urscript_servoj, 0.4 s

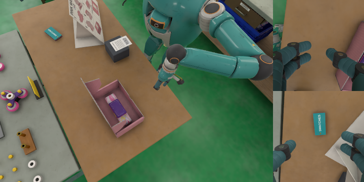R joints 127 79 -113 43 -63 95 -16, 550 -558 1066, 2 0 -100, -100 -4 -2, 75, tips 0 -47 145, 12 45 146, -12 45 146. L joints 94 87 -63 126 -83 86 62, 414 258 954, 7 -1 -100, 100 0 7, 24, tips 0 21 145, 12 -20 146, -12 -20 147. Torso joints 431. Base. Camera 786 390 1678, -33 -25 -91, -68 73 5
servoj([2.2152, 1.3787, -1.9686, 0.7489, -1.0999, 1.6506, -0.2742]) # right
rq_move(102) # right
set_thumb([0.000, -0.047, 0.145]) # right
set_index([0.012, 0.045, 0.146]) # right
set_middle([-0.012, 0.045, 0.146]) # right
servoj([1.6332, 1.5144, -1.1082, 2.2017, -1.4499, 1.5029, 1.0847]) # left
rq_move(206) # left
set_thumb([0.000, 0.021, 0.145]) # left
set_index([0.012, -0.020, 0.146]) # left
set_middle([-0.012, -0.020, 0.147]) # left
set_torso([0.431])
set_base([0.000, 0.000, 0.0000])

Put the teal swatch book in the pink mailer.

servoj([2.0198, 1.4166, -1.9456, 0.8975, -1.0713, 1.4261, -0.2363]) # right
set_index([0.012, 0.046, 0.146]) # right
set_middle([-0.012, 0.046, 0.146]) # right
servoj([1.6340, 1.5144, -1.1078, 2.2013, -1.4494, 1.5033, 1.0846]) # left
rq_move(205) # left
set_middle([-0.012, -0.021, 0.147]) # left
set_base([0.000, 0.000, 0.0001])
